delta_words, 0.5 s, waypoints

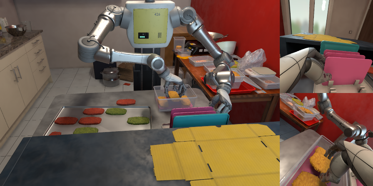R 187 547 966, 2 100 0, 99 -2 10, 56, tips 13 15 134, 26 87 135, 7 87 135, -11 45 62. L 313 531 738, -66 69 -31, -27 17 95, 15, tips 16 -35 135, 26 -67 135, 7 -66 135, -11 -43 71. Base. Camera 614, 0 48 87, 100 1 0

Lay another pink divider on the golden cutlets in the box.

R down 20 tipaway 0 close 15t500508499i500496500m500497499r500500500 L right 0 tipaway 0 open 1t500500500i501500500m500499500r500500500 B500500500
